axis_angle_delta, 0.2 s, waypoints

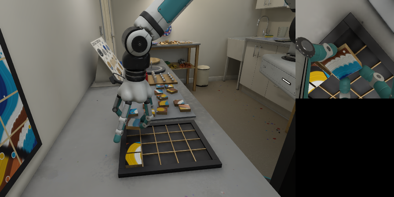R 620 255 65, 10 -2 -99, -98 -20 -9, 47, tips 0 -32 147, 106 -34 135, 18 25 146, -18 26 147, -110 -36 132. Camera 451 714 364, 23 -88 -41, -97 -24 -4

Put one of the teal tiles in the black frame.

position: -0.5 2.6 -1.0; rotation: -0.18 -0.18 0.97 7.2; gripper: 3.2; thumb: 0.0 0.3 -0.1; index: 0.0 0.0 0.0; middle: -0.1 -0.2 -0.1; ring: 0.1 -0.2 -0.1; little: -0.1 -0.1 -0.1
